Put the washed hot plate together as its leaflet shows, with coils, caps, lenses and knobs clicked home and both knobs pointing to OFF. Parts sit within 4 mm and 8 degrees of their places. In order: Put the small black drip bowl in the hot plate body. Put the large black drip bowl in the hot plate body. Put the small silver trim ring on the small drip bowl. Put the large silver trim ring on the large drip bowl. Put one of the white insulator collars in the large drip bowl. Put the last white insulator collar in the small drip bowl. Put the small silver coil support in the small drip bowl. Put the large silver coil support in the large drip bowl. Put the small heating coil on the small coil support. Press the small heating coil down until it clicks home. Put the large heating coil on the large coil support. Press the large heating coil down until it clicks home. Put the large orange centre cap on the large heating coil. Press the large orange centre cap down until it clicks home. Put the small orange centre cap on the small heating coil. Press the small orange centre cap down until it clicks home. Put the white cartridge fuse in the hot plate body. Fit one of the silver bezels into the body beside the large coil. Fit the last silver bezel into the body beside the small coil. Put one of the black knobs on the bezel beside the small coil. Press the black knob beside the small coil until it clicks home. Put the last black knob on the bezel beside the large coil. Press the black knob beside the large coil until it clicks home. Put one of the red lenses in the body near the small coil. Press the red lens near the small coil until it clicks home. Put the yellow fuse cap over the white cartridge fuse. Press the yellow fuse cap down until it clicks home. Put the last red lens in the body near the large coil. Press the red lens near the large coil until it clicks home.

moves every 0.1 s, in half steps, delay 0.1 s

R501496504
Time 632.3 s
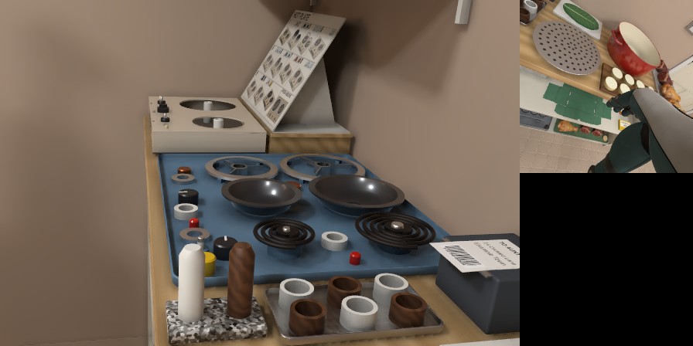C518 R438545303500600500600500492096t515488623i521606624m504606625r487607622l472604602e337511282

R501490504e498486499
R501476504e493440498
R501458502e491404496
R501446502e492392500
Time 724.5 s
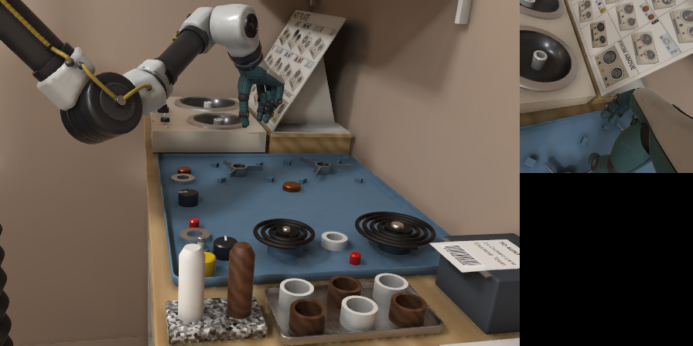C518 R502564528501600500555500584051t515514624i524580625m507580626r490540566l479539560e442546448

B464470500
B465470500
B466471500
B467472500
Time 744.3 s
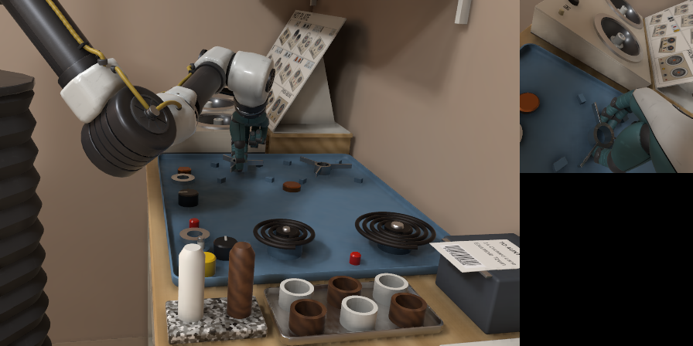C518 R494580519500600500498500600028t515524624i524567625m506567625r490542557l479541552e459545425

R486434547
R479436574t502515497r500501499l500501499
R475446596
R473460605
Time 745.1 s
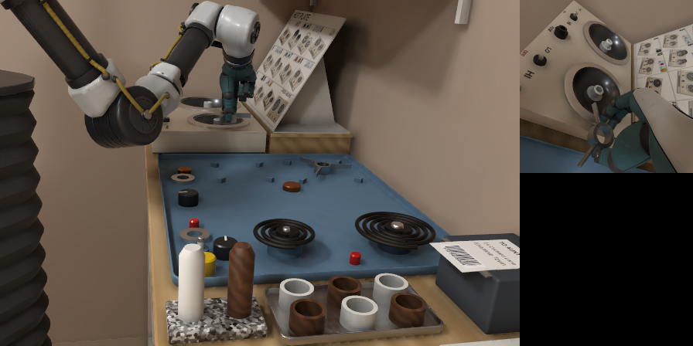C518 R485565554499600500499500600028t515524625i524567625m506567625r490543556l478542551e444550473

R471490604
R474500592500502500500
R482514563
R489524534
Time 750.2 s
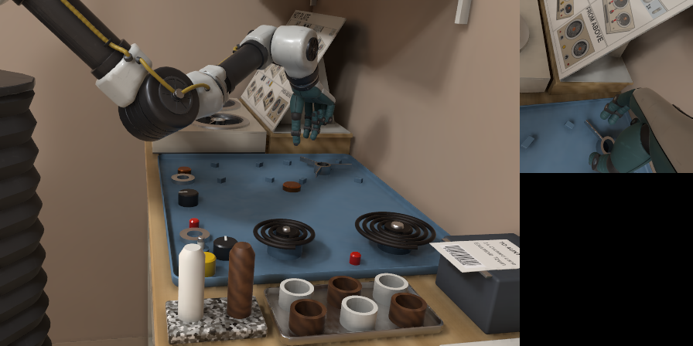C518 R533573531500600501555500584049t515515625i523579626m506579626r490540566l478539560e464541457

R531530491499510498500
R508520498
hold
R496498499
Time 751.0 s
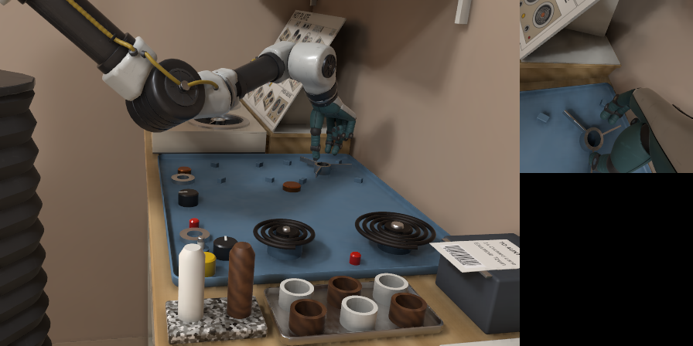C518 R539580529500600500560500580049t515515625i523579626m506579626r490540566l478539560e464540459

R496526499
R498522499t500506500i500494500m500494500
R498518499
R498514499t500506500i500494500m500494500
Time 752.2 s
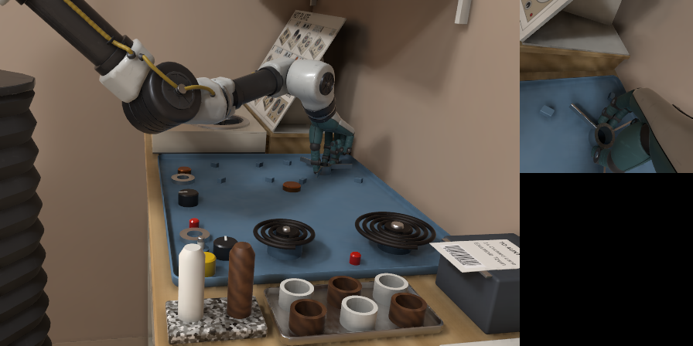C518 R539587530500600500561500580029t515524624i524568625m506568625r490540564l479539557e463541460

Rt501509498i499495499m500495498r500500497l501501497
hold
Rm500496499r500500497l500500498
Rt500510498r500500497l500500498
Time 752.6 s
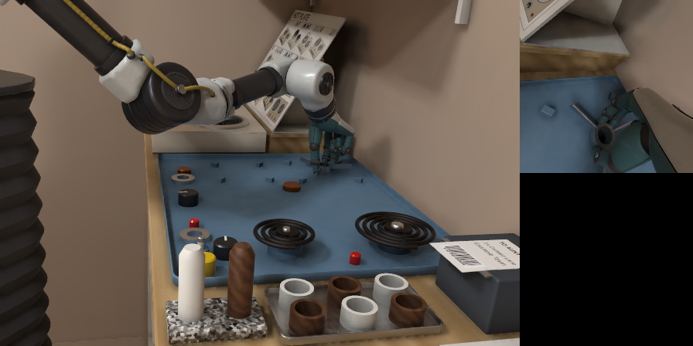C518 R539587530500600500560500580029t515524624i524568625m506568625r490540560l479540554e462541460

R498486499
R498472499
R489454499r500501498l500501499
R477444500
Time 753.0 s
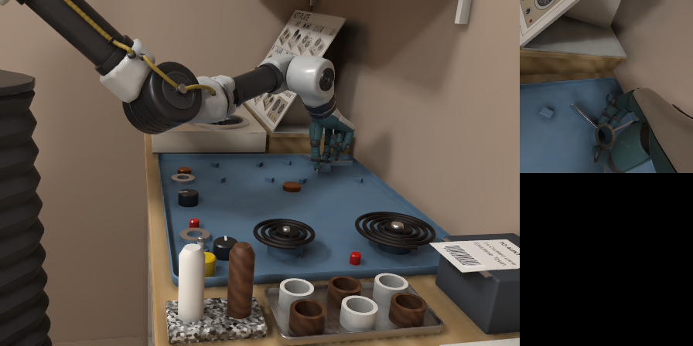C518 R539583530500600500561500580029t515524624i524568625m506568625r490540558l479540553e463541459

R453440503
R423442507r499501499l500501499
R399450511
R390456516t501512497i499493498m500494498r499501499l500501499
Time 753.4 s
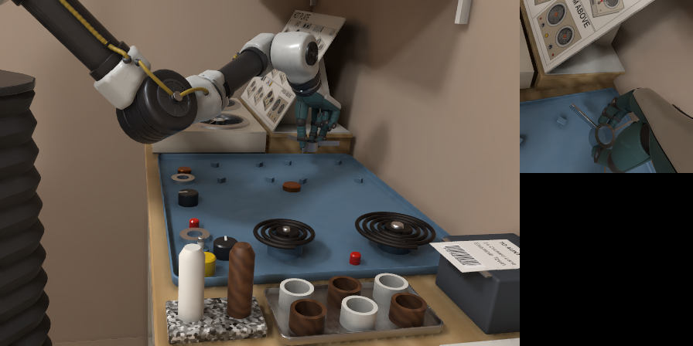C518 R526572531501600500561499580029t515524624i524568625m506568625r490542557l478541551e460545454

R392460528t501513497r500502499
R396460545t501514497i499492498m500493498
R408460565
R421460580
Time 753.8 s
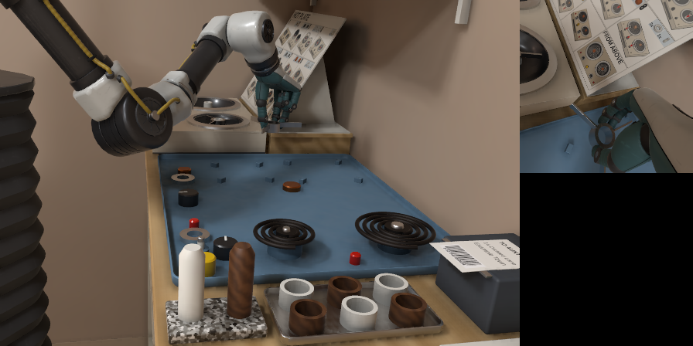C518 R506565538501600500561499579029t515524624i524567625m506568625r490543556l478542551e449552462

R435462588
R445466588t501512498i499494499m500495498
R454470575500498500500t501509498i499495499m500496498
R465476555
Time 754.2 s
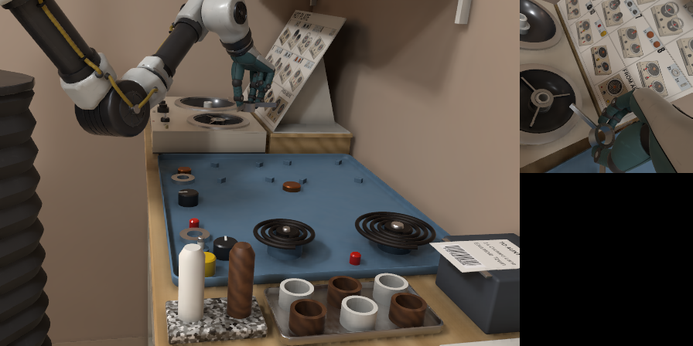C518 R494559555500600500560500580029t515524624i524568625m506568625r490543556l478542551e437549482

R478484533
R489490513
hold
hold
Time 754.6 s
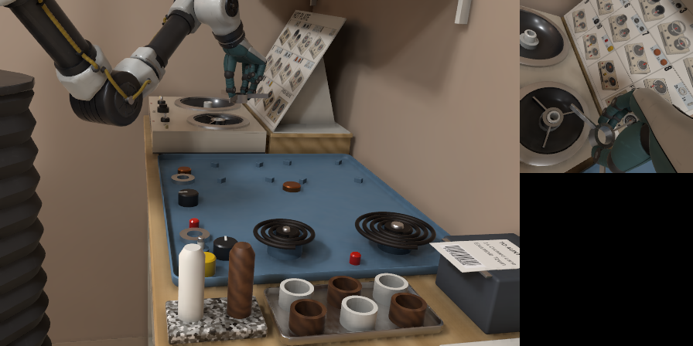C518 R492557560500600500560500580029t515524624i524568625m506568625r490543556l478542551e435547486

hold
B502503500
B506510500
B513521500
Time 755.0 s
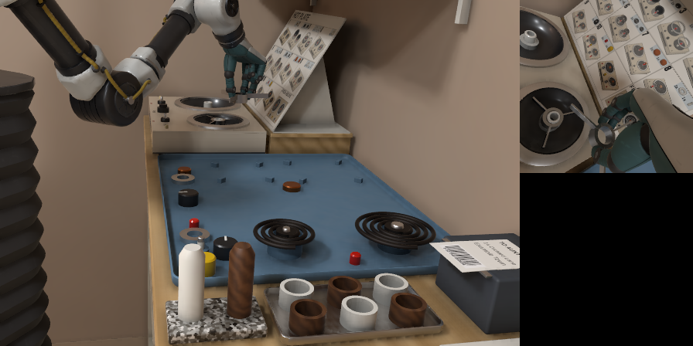C518 R491557561500600501560500580029t515524624i524568625m506568625r490543556l478542551e433547488

R491496507500500500500 B520531501
B525540501
R496500509 B530547501
B533551500
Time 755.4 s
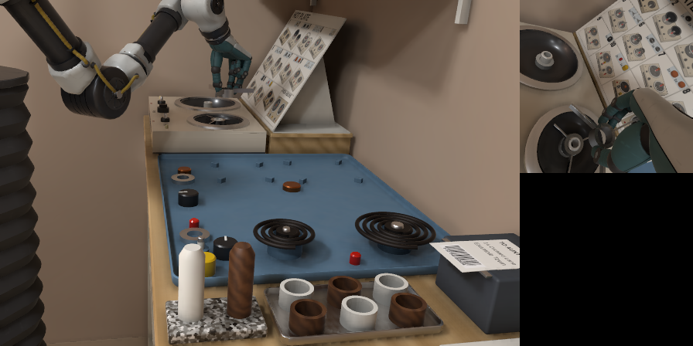C518 R478557582500600501560499580029t515524624i524568625m506568625r490543556l478542551e423547506

B533552500
B532552501
B531549501
B527542500
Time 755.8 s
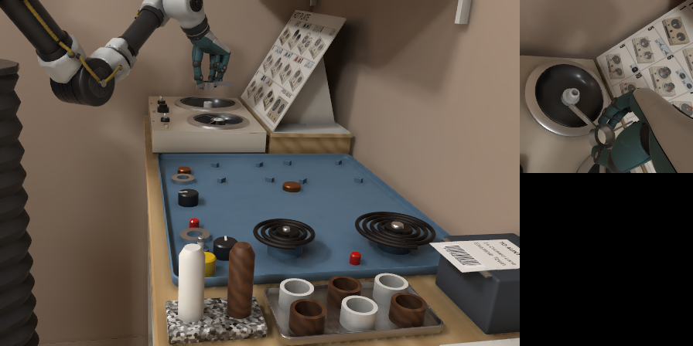C518 R466557603500600500560500580029t515524624i524568625m506568625r490543556l478542551e410547528

B522535500
B516526501
B510516501
hold
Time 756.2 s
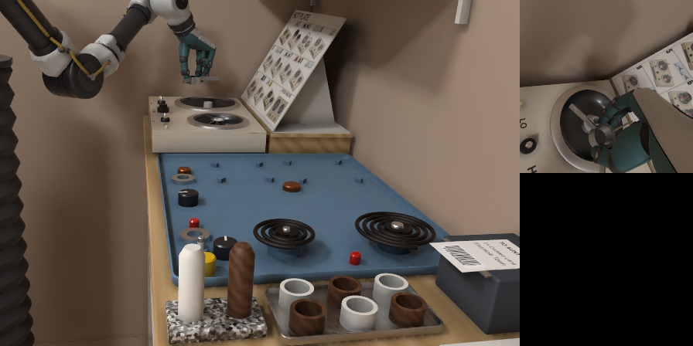C518 R458557615500600500560500580029t515524624i524568625m506568625r490543556l478542551e403548540

hold
R516504506 B500500500
R529514523
R540528541
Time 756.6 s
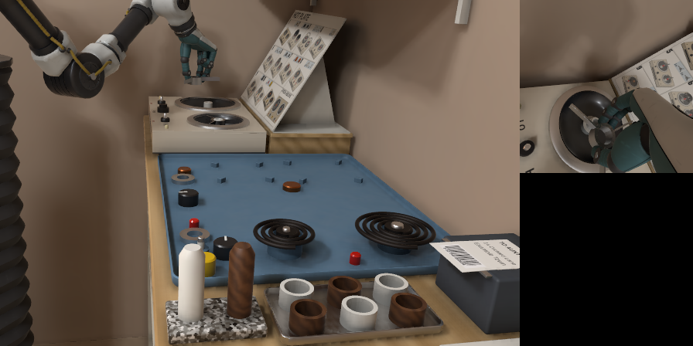C518 R463559617499600501560500580029t515524624i524568625m506568625r490543556l478542551e404546542

R545538543t500511498m500496499
R535542530500502500500t500512497i499494498m500495499
R518538512t500514497i499493498
R504522501t501514497m500494498
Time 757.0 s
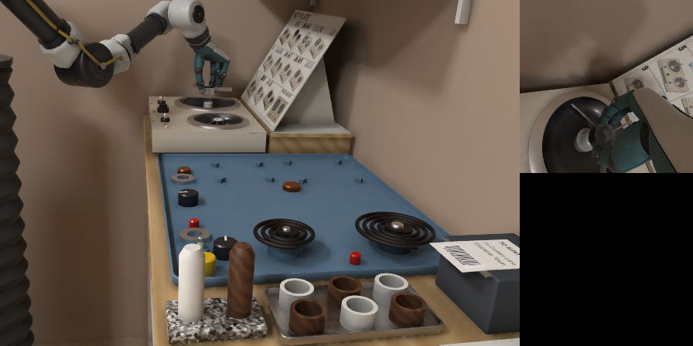C518 R469567623499600500560501580029t514524624i524568625m506569625r490543556l478542551e407542544

Rt501511498
Rt501509498i500495499m500495499
R496496501m500496499
hold
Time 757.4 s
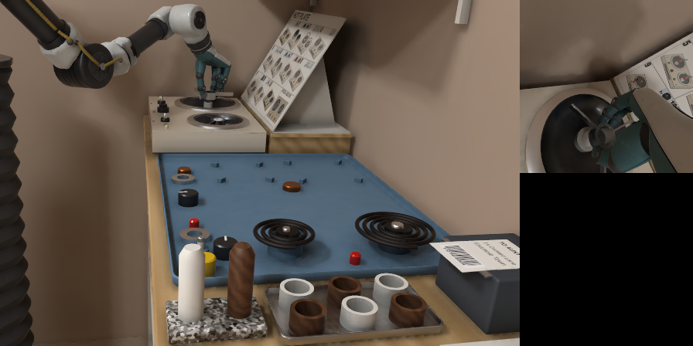C518 R469568623499600500560500580029t514524624i524568625m506569625r490543556l478542551e407543544

R496498501i499495499
R495500504499502498500
R493504504499504498500
R494506502
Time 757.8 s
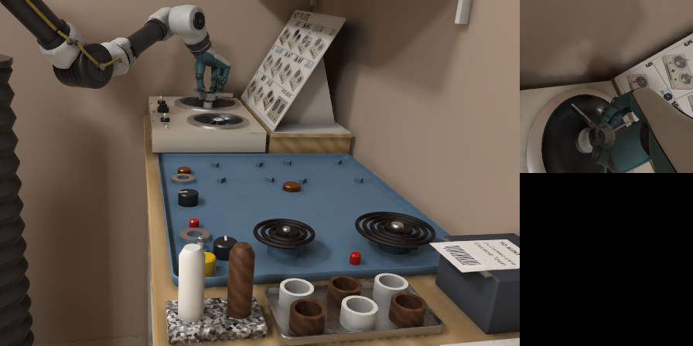C518 R469569624500600500561500579029t514524624i524568625m506569625r490543556l478542551e406543545

R496508499
R498506499
R498506499
R498506499
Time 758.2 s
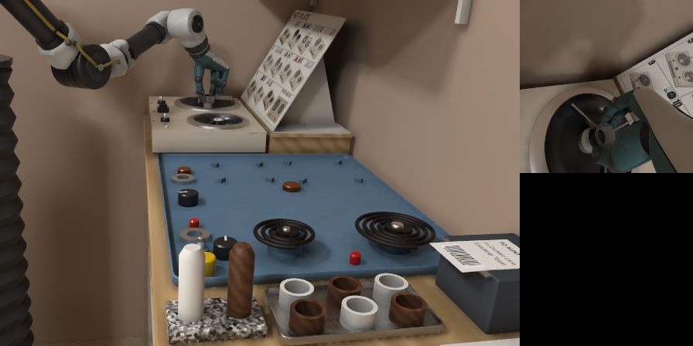C518 R469571624500600500562500579029t514524624i524568625m506569625r490543556l478542551e406543544

R498508499
R496512499
R496514499
R498512499t502510498
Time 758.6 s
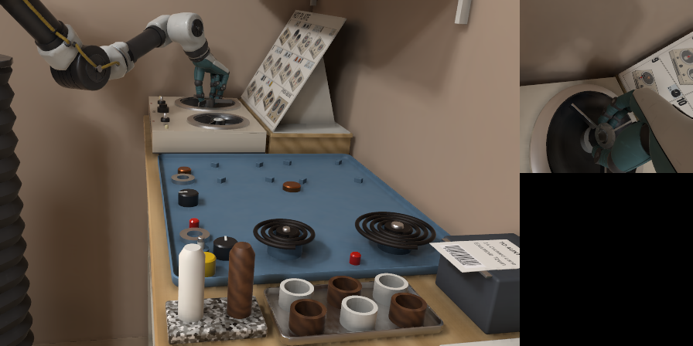C518 R469574624500600500562500579029t514524624i524568625m506569625r490543556l478542551e405544544

R498506501
hold
hold
R498496499
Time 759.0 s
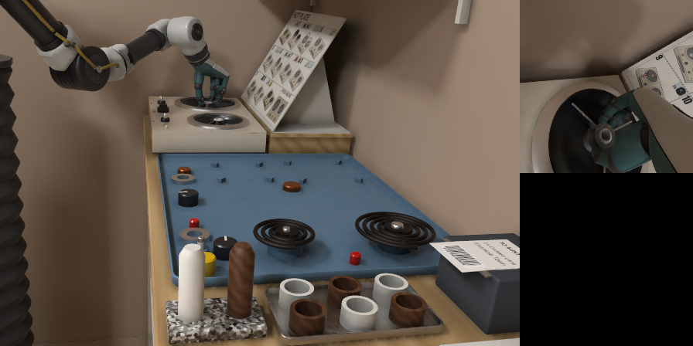C518 R469576624500600500562500579029t515524624i524568625m506569625r490543556l478542551e405544544

hold
Rt501507499i499496499
Rt500502500i500499500m500499500
Rt500499500i500501500m500501500
Rt500497500i500503500m500504500
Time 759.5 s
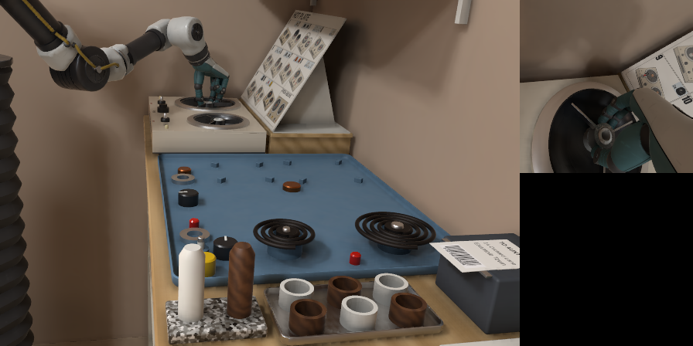C518 R469576624500600500562500579031t515523624i524568626m506569626r490543556l478542551e405544544

Rt500495500i500505500m500505500
Rt500493500i500508500m500507500r500498504l500498504
Rt500496500i500506500m500505500r500499503l500499503
Rt500499500r500498507l501498506
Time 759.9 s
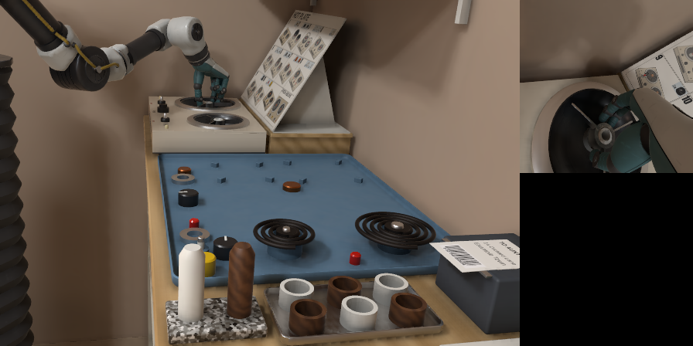C518 R469576624500600500562500579044t515517624i524576625m506576626r490542559l478540553e405544544

Rr500499504l501500503
R498494499r500500504l500500503
R498492499r500500502l500500502
R498478499r500500502
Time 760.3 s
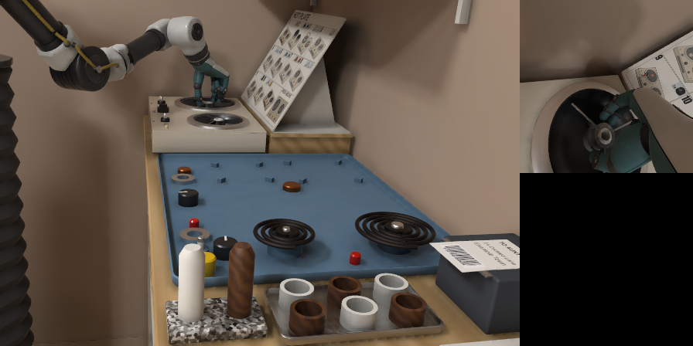C518 R469575624500600500562500579044t515517624i524577625m506577626r490541564l478540557e405544544

R497462497500498500500
R501450481500488500500r500500502l500500501
R507450459500476500500r500499501
R512462439500466500500r500499501
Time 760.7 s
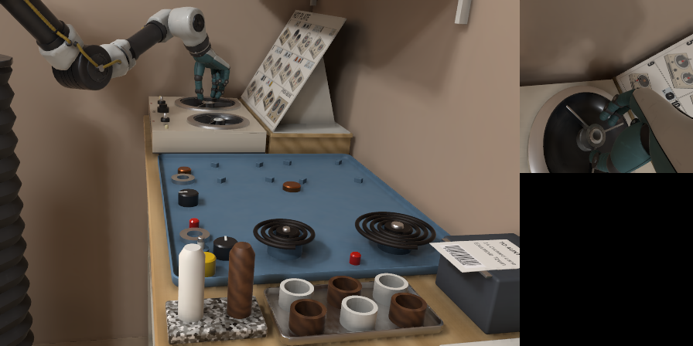C518 R470567620500600500555500583044t515517624i524577625m506577626r490541566l478540559e409544541

R514478432500464500500l501499501
R512486439500470500500
R509490452500478500500
R503494472500488500500
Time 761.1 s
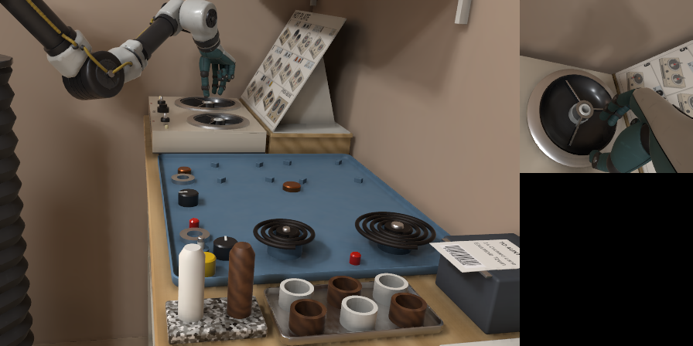C518 R473565608500600500537500593044t515517624i524577625m506577626r490540566l479539560e417546529

hold
R496496499
hold
hold
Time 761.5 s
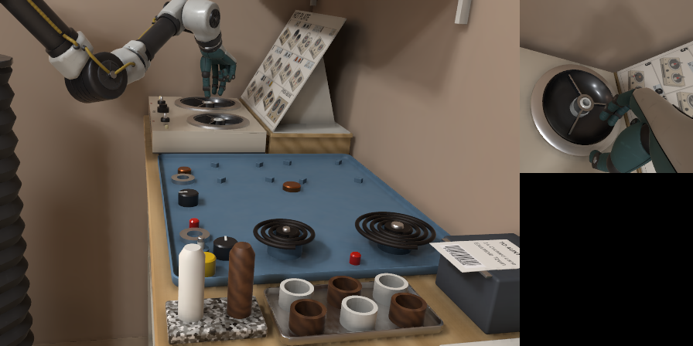C518 R473564607500600500535500594044t515517624i524577625m506577626r490540566l479539560e418546528

Rt500499500i500501500m500499499
Rt500493501i498508501m499489495
Rt500483501i495519501m498475479
Rt500475499i493525499m499469460
Rt500478498i493520497m501481462
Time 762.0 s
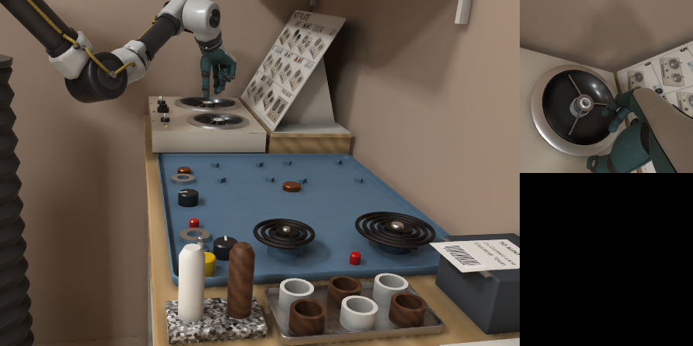C518 R473564607500600500535500594057t515501626i520596627m505551603r490540566l479539560e418546528

Rm501492475
Rm501499488
hold
Rm500500496
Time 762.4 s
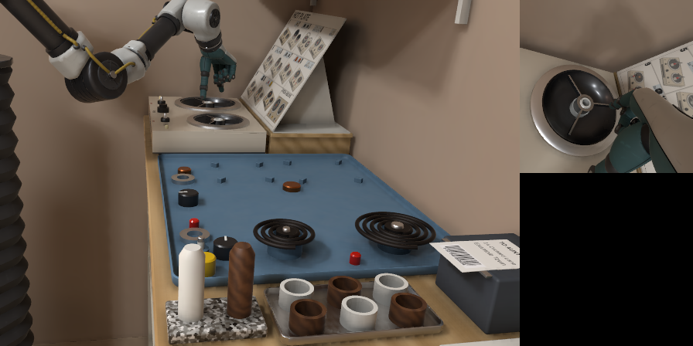C518 R473564607500600500535500594071t515488623i515606624m506544576r490540566l479539560e418546528

B499499500
B497497499
B494493497
B490489496
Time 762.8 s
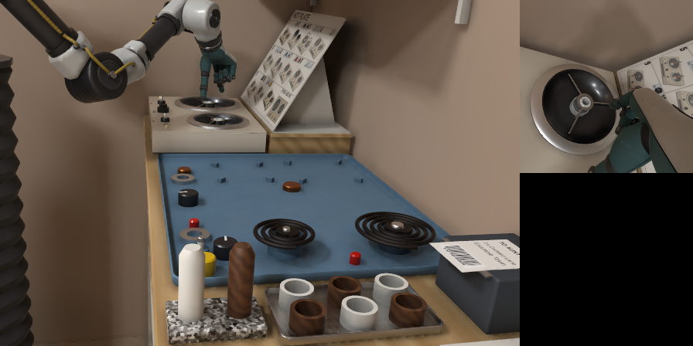C518 R474564605500600500535500594071t515488623i515606624m506544574r490540566l479539560e419546525

B486486495
B483483494
B480480493
B477477492
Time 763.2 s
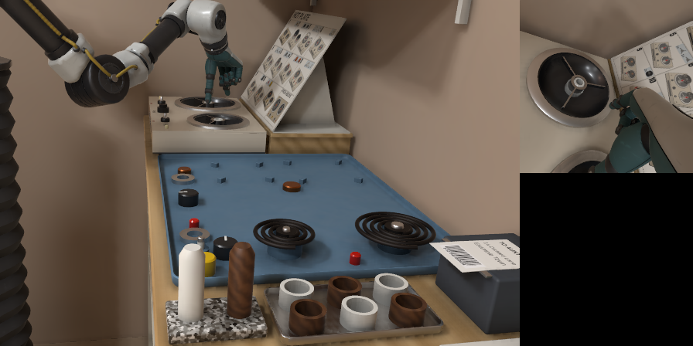C518 R479564592500600500537500593071t515488623i515606624m506544574r490540566l479539560e423546514

B475475491
B473472490
B472470489
B469468488
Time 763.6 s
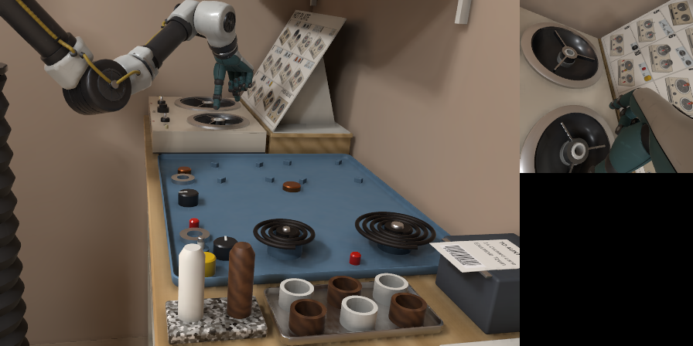C518 R486564572500600500540500592071t515488623i515606624m506544574r490540566l479539560e428546495

B468468488
B467467488
B467467488
B466466487
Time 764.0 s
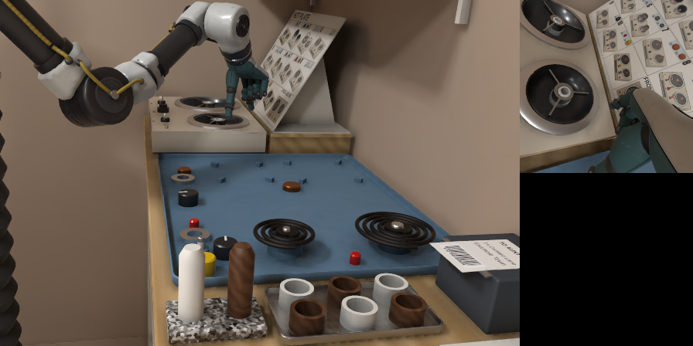C518 R495564546500600500543500590071t515488623i515606624m506544574r490540566l479539560e433546472

B467466488
B468467488
B469468488
B470470489
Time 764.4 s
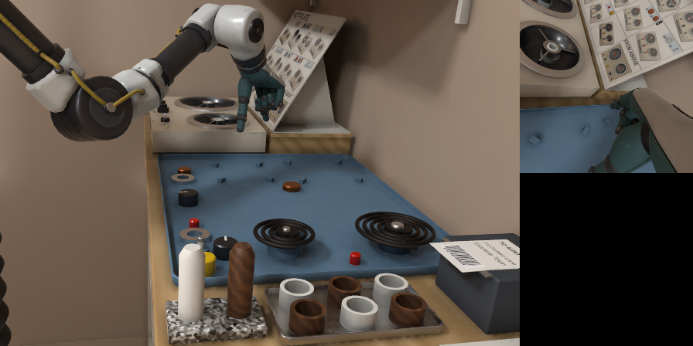C518 R503564521500600500547500588071t515488623i515606624m506544574r490540566l479539560e438546449

B472471490
B474473490
B477476491
B479478492
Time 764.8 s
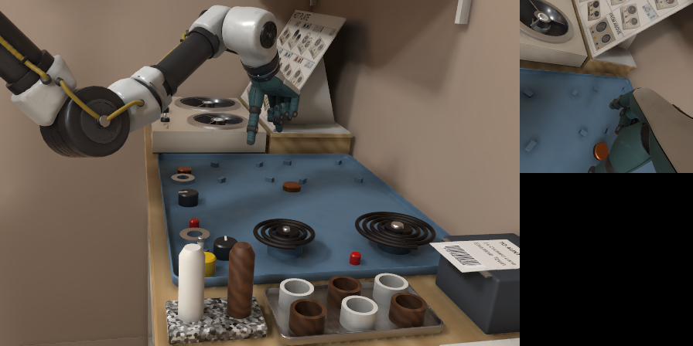C518 R508564499500600500549500587071t515488623i515606624m506544574r490540566l479539560e441546430

B482481493
B485484494
B488488496
B491491497
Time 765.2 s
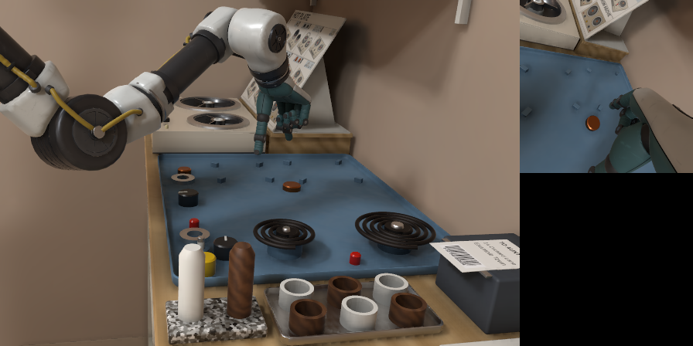C518 R511564487500600500551500586071t515488623i515606624m506544574r490540566l479539560e443546419

B494495498
hold
hold
hold
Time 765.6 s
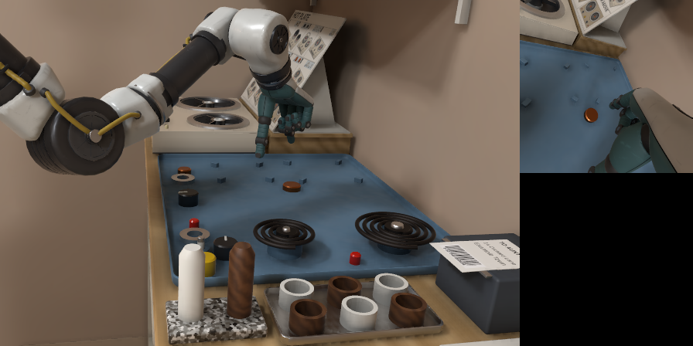C518 R511564484500600500551500586071t515488623i515606624m506544574r490540566l479539560e443546417

hold
hold
hold
hold
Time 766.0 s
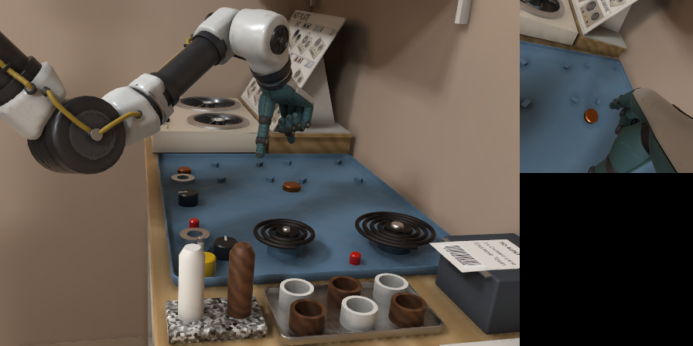C518 R511564485500600500551500586071t515488623i515606624m506544574r490540566l479539560e443546416

hold
hold
R498496492500498500500t500511501i500494502
R497498482500496500500t500516500i500489502
R498500471500490500500t500514498i500488501
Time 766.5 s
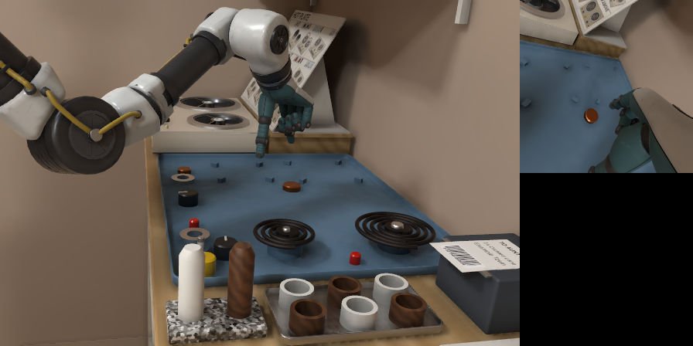C518 R511564484500600500550500586064t515494624i515603625m506544574r490540566l479539560e444546415

R501500465500486500500t500511493i500489497
R499500461500482500500t501512485i500490491
R499500459500480500500t501510485i501487482
R498500457500478500500t501511489i501489485
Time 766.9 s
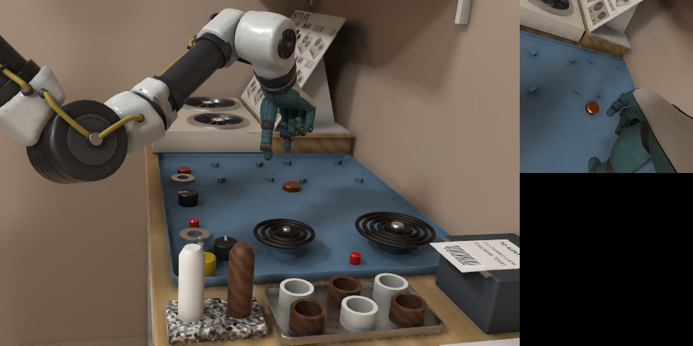C518 R512565477500600500541500591036t516513614i515585620m506544574r490540566l479539560e447546405

R500500456500478500500t501510495i501490491
R500500456500478500500t500507499i501490499
R500500456500478500500t500503500i501490500
R500502454500478500500t500506500i500495500
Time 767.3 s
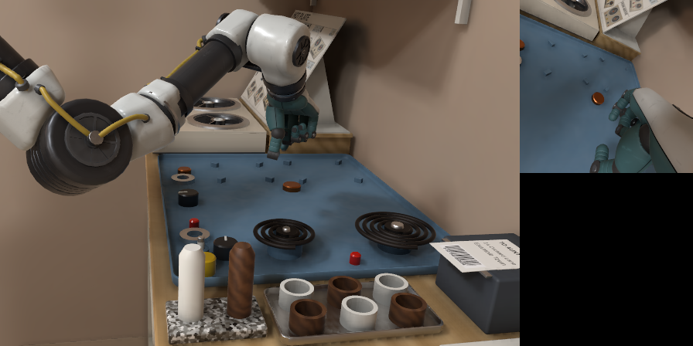C518 R512566468501600500527500596019t517523606i517571608m506544574r490540566l479539560e452543393

R500502456500478500500t500501500i500499499
R498500457500478500500t500500499i501496499m500500499r500500499l500501499
R498500457500478500500t500501500i500498500m501500500r500501500l500501500
R498500457501478502500t500499500i500499500m500500501r500501500
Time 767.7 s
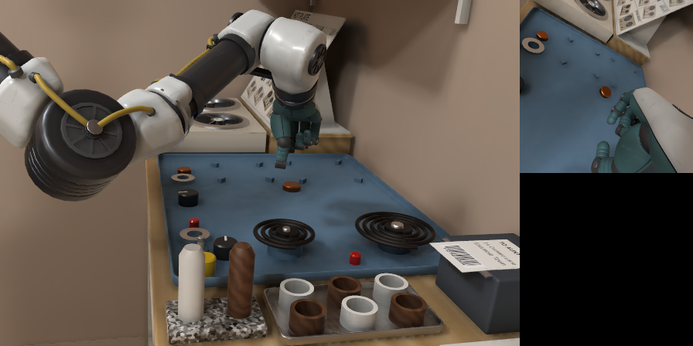C518 R513567459501600500511500599015t517525606i518566607m506543574r490540566l479539559e455538383

R500500456501478502500t500503499i500498499m500500499r500500499l500500499
R500502456500476500500t501502500i500500501m499500500r500499500l500499500
R501502458500478500500t500502500i500498500m500500499
R500504456500478500500t500500501i500501501m500500501r500500501
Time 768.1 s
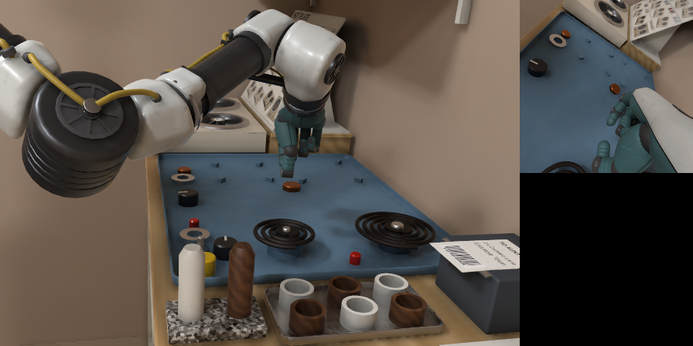C518 R513568449500600500494500600011t517528606i518565608m506543573r490540566l479539559e458533375

R500502456500478500500t500501500
R500504456500478500500i500501500
R499506459500478500500
R499510459500478500500
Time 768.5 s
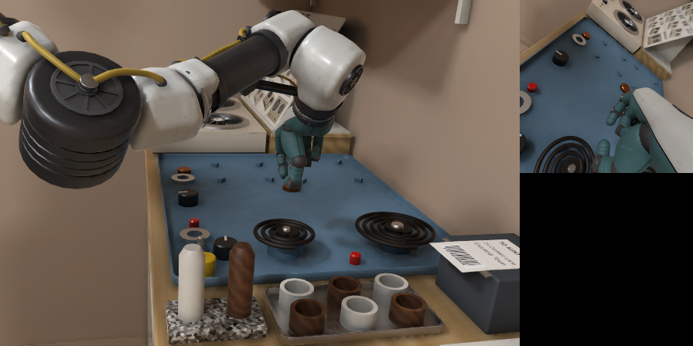C518 R514569442500600500480500598011t517529606i518566608m506543574r490540566l478539560e460528369

R499512461500478500500
R499516465498480501500
R499520473498484501500
R498518486500490500500
